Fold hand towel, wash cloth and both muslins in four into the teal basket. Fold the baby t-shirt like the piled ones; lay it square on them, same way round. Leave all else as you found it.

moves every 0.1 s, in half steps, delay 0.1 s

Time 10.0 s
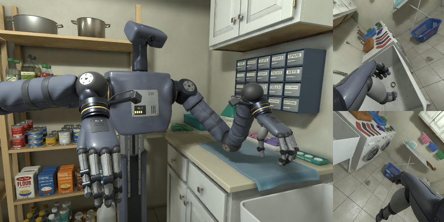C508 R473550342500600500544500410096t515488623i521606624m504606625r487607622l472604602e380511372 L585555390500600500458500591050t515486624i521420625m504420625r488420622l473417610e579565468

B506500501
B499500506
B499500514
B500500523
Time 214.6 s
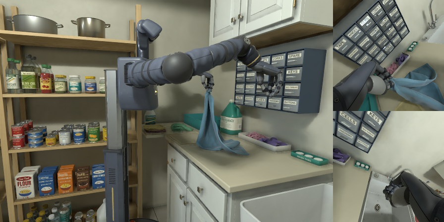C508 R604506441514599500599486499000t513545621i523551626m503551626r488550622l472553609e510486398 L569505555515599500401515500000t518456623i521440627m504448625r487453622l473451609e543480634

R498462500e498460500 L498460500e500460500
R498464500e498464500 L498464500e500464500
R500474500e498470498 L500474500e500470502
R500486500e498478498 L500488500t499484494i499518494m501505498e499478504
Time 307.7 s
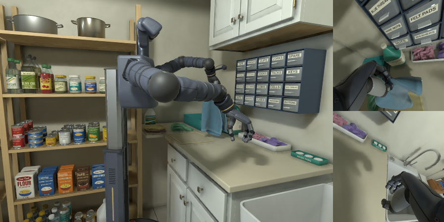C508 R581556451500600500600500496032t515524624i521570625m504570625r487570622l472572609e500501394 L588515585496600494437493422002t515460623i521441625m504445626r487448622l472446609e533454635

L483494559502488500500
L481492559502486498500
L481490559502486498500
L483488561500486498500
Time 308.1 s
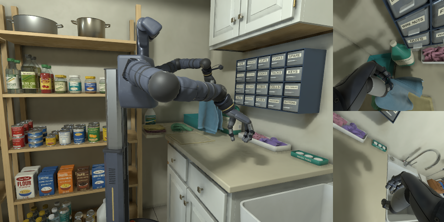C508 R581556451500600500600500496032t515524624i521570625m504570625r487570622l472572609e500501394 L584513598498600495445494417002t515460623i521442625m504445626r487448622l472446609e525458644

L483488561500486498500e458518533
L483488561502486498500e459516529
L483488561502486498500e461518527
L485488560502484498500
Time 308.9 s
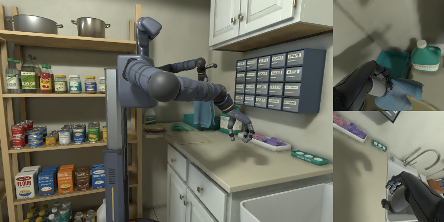C508 R581556451500600500600500496032t515524624i521570625m504570625r487570622l472572609e500501394 L578509624502600495464496407002t515460623i521442625m504445626r487448622l472446609e509468656

L494488563500482498500
L498488565500482498500
L502488566498484500500
L506488568498484500500
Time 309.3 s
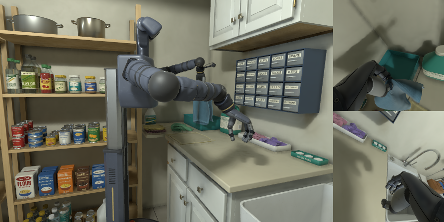C508 R581556451500600500600500496032t515524624i521570625m504570625r487570622l472572609e500501394 L577506638504600494476496403002t515460623i521442625m504444626r487448622l472446609e503473659

L510490565500482498500
L514490563500482498500
L518490560500484498500e502490498
L521492554500484500500
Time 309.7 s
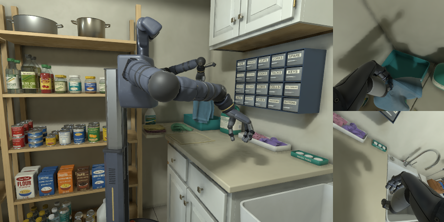C508 R581556451500600500600500496032t515524624i521570625m504570625r487570622l472572609e500501394 L579504652505600493488494401001t515460623i521442624m504444626r487448622l472446609e501475660

L522494550500484498500
L526498545500482498500
L531498542498480500500
L543502541498478500500
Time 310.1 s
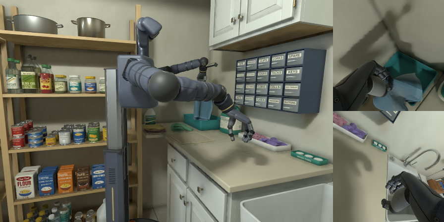C508 R581556451500600500600500496032t515524624i521570625m504570625r487570622l472572609e500501394 L585503663507600493501493400001t514460623i521442624m504444626r487448622l472446609e504472659

L552504542498478500500
L551506536498478500500
L542508529498478500500
L526512517498482500500
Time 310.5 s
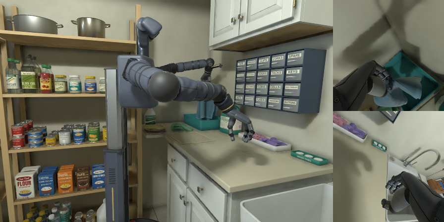C508 R581556451500600500600500496032t515524624i521570625m504570625r487570622l472572609e500501394 L595504671507599492517491402001t514460623i521442624m504444627r487448622l472446609e514466653

L511514507498488500500
L504522498500492502500
L503530490e507500495
L504538485
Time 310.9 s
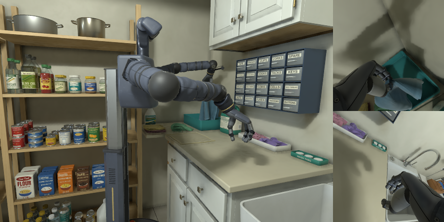C508 R581556451500600500600500496032t515524624i521570625m504570625r487570622l472572609e500501394 L598509672506599492526490404001t514460623i521443624m504444627r487448622l472446609e520465650

L506542481500500502500
L505546479500498504500
L507542479
L504526485
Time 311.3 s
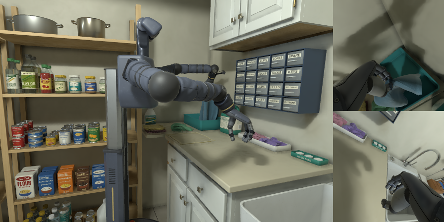C508 R581556451500600500600500496032t515524624i521570625m504570625r487570622l472572609e500501394 L599518668505600492527491404001t514460623i521443624m504444627r487448622l472446609e522467649

hold
hold
L498498500
hold
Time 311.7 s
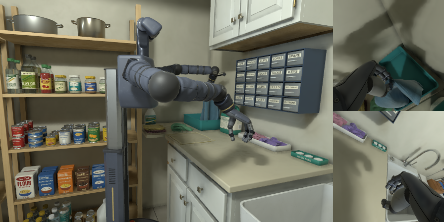C508 R581556451500600500600500496032t515524624i521570625m504570625r487570622l472572609e500501394 L600521667505600492527491404001t514460623i521443624m504444627r487448622l472446609e523468649

hold
hold
hold
hold
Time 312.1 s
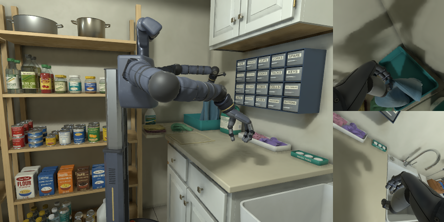C508 R581556451500600500600500496032t515524624i521570625m504570625r487570622l472572609e500501394 L600521667505600492527491404001t514460623i521443624m504444627r487448622l472446609e523468649

hold
hold
hold
hold
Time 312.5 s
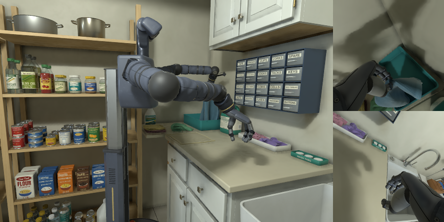C508 R581556451500600500600500496032t515524624i521570625m504570625r487570622l472572609e500501394 L600521667505600492527491404001t514460623i521443624m504444627r487448622l472446609e523468649

hold
hold
hold
hold
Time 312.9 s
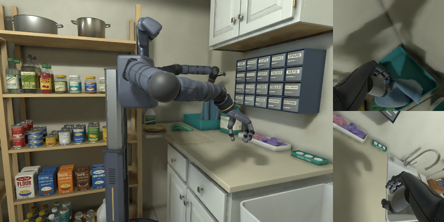C508 R581556451500600500600500496032t515524624i521570625m504570625r487570622l472572609e500501394 L600521667505600492527491404001t514460623i521443624m504444627r487448622l472446609e523468649

hold
hold
hold
hold
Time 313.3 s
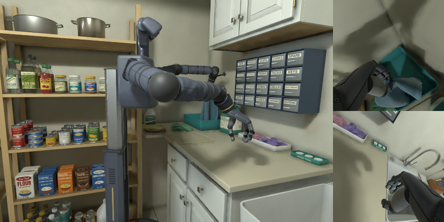C508 R581556451500600500600500496032t515524624i521570625m504570625r487570622l472572609e500501394 L600521667505600492527491404001t514460623i521443624m504444627r487448622l472446609e523468649

hold
hold
hold
hold
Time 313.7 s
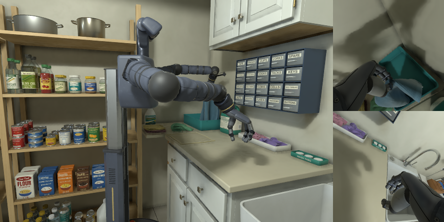C508 R581556451500600500600500496032t515524624i521570625m504570625r487570622l472572609e500501394 L600521667505600492527491404001t514460623i521443624m504444627r487448622l472446609e523468649

hold
hold
hold
hold
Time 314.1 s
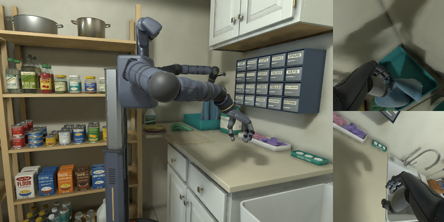C508 R581556451500600500600500496032t515524624i521570625m504570625r487570622l472572609e500501394 L600521667505600492527491404001t514460623i521443624m504444627r487448622l472446609e523468649

hold
hold
hold
hold
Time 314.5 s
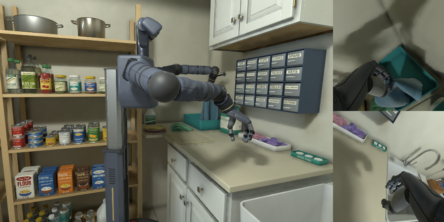C508 R581556451500600500600500496032t515524624i521570625m504570625r487570622l472572609e500501394 L600521667505600492527491404001t514460623i521443624m504444627r487448622l472446609e523468649

hold
hold
hold
hold
hold
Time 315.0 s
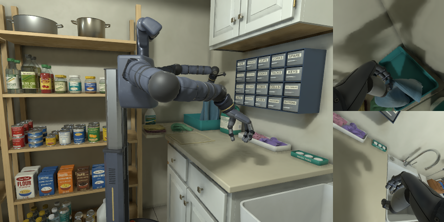C508 R581556451500600500600500496032t515524624i521570625m504570625r487570622l472572609e500501394 L600521667505600492527491404001t514460623i521443624m504444627r487448622l472446609e523468649

hold
hold
hold
L500500498
L503508492
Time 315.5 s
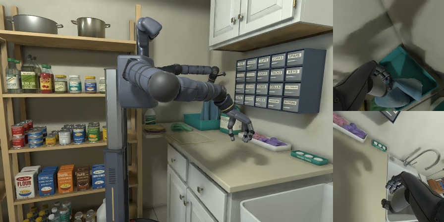C508 R581556451500600500600500496032t515524624i521570625m504570625r487570622l472572609e500501394 L600521667505600492527491404001t514460623i521443624m504444627r487448622l472446609e523468649

L506518481
L507524477500500502500
L507524477
L505524479
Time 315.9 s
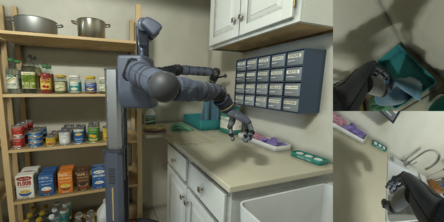C508 R581556451500600500600500496032t515524624i521570625m504570625r487570622l472572609e500501394 L601525664504600492527492404001t514460623i521443624m504444627r487448622l472446609e525469648

L503522479
L502514488
L501504496498500500500
hold
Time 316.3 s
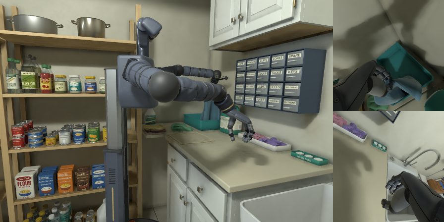C508 R581556451500600500600500496032t515524624i521570625m504570625r487570622l472572609e500501394 L602529660504600492527492404001t514460623i521443624m504444627r487448622l472446609e526470647

hold
hold
hold
hold
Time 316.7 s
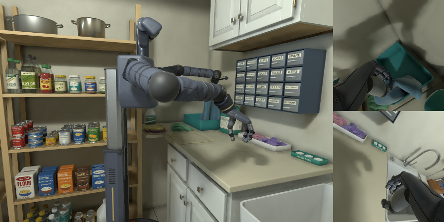C508 R581556451500600500600500496032t515524624i521570625m504570625r487570622l472572609e500501394 L602529660504600492527491404001t514460623i521443624m504444627r487448622l472446609e527470647

hold
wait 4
L497506508
L494514517
L491518523502500500500
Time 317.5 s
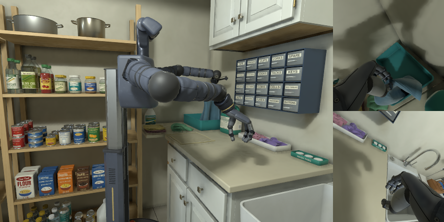C508 R581556451500600500600500496032t515524624i521570625m504570625r487570622l472572609e500501394 L602529661504600492527491404001t514460623i521443624m504444627r487448622l472446609e526470647

L491518525
L491520527
L489522528
L489524528502498502500
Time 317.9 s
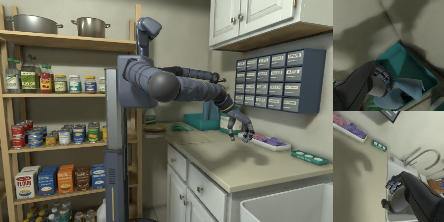C508 R581556451500600500600500496032t515524624i521570625m504570625r487570622l472572609e500501394 L600534667504600493527492404001t514460623i521443624m504444627r487448622l472446609e525472649

L490524530
L490524532502500500500
L490526532
L488526532502500498500
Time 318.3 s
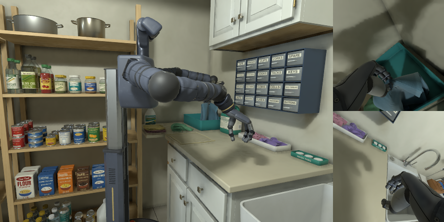C508 R581556451500600500600500496032t515524624i521570625m504570625r487570622l472572609e500501394 L598539673503600494527493404001t514460623i521443624m504444627r487448622l472446609e523475650

L488526534504500498500e487526512
L488526534
L488526534502500500500
L490526532502500498500
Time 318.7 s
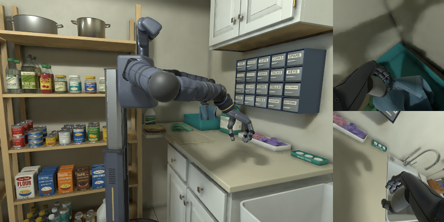C508 R581556451500600500600500496032t515524624i521570625m504570625r487570622l472572609e500501394 L595545681504600495527494404001t514460623i521443624m504444627r487448622l472446609e521479652

L490528532504500498500
L488526532
L488526532
L490524532502500498500
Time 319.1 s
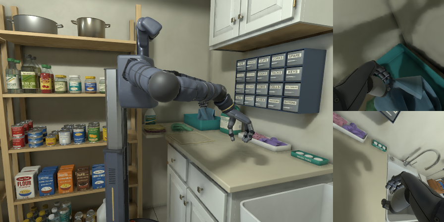C508 R581556451500600500600500496032t515524624i521570625m504570625r487570622l472572609e500501394 L593551688505600497527496404001t514460623i521442624m504444627r487448622l472446609e519482653

L490524530504500498500
L491522527
L491522527
L491522525502498500500
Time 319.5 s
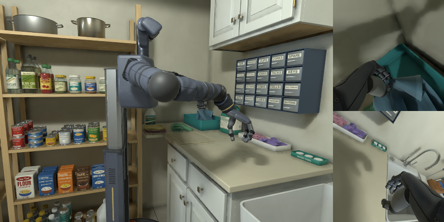C508 R581556451500600500600500496032t515524624i521570625m504570625r487570622l472572609e500501394 L591557694506600499527497404001t514460623i521442624m504444627r487448622l472446609e519484654

L491522523
L493518521502500498500
L492514519
L496508513502500500500
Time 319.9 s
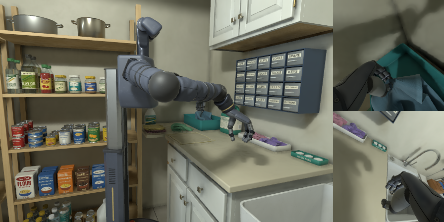C508 R581556451500600500600500496032t515524624i521570625m504570625r487570622l472572609e500501394 L589561699507600500527498404001t514460623i521442624m504444627r487448622l472446609e519486653

hold
hold
hold
hold
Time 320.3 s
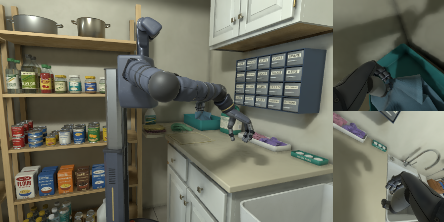C508 R581556451500600500600500496032t515524624i521570625m504570625r487570622l472572609e500501394 L589562701507600500527498404001t514460623i521442624m504444627r487448622l472446609e519486653

hold
hold
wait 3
L497508508
L494514517502500498500
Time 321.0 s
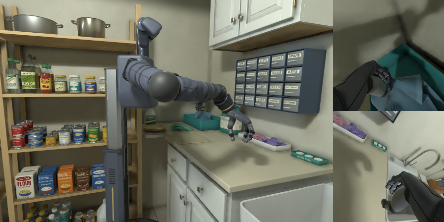C508 R581556451500600500600500496032t515524624i521570625m504570625r487570622l472572609e500501394 L589562701507600500527498404001t514460623i521442624m504444627r487448622l472446609e519486653

L493520523
L491522525501500496500
L491522527501500496500
L490524530504500498500
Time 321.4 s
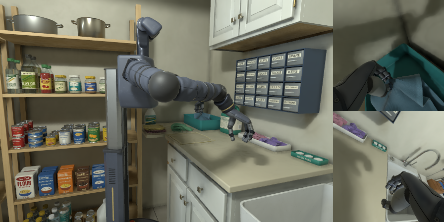C508 R581556451500600500600500496032t515524624i521570625m504570625r487570622l472572609e500501394 L587566706509600501527499404001t514460623i521442624m504444627r487448622l472446609e519488653

L491526527504500498500
L491526527503500496500e507508495
L492526529503500496500
L492526529503498496500
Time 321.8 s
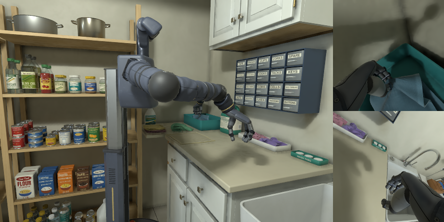C508 R581556451500600500600500496032t515524624i521570625m504570625r487570622l472572609e500501394 L585572712512599504527500404001t514460623i521442624m504444627r487448622l472446609e520491652

L492528529503498496500
L491526527505500495500
L491524525505500495500
L493524523
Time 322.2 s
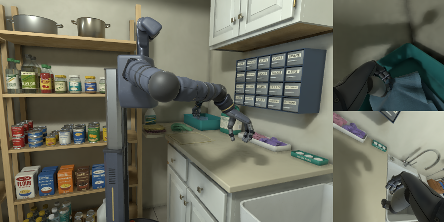C508 R581556451500600500600500496032t515524624i521570625m504570625r487570622l472572609e500501394 L584578718515599507527502404001t514460623i521442624m504444627r487448622l472446609e522495651

L493522521504500498500
L494518519504500498500
L498510512
hold
